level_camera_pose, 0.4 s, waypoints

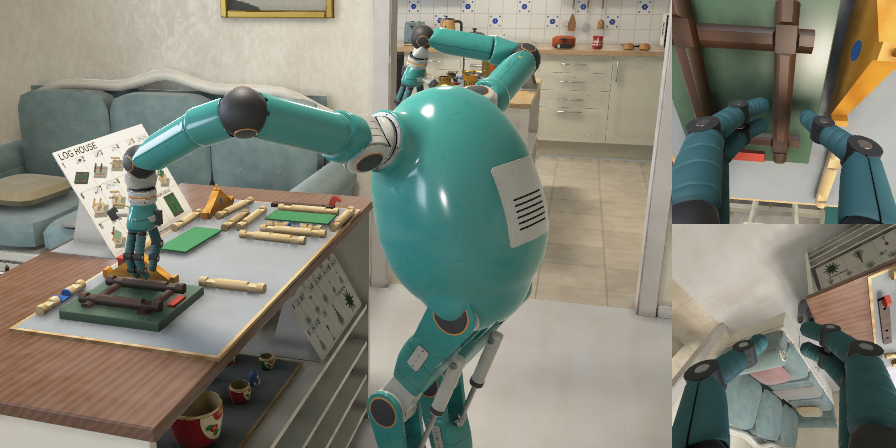R 218 384 2351, -13 95 27, -67 12 -73, 32, tips 0 -25 145, 12 24 147, -12 24 147. L -415 593 1566, -2 100 -4, 28 4 96, 31, tips 0 25 146, 12 -23 147, -12 -23 147. Base. Camera 669, 0 30 95, 100 1 0
R555596838487595527433512427032t500500500i500500500m500500500 L396648641498600496528504596031t500500500i500500500m500500500 B500500500

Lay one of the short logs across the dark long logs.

L433649650500600500529500596031
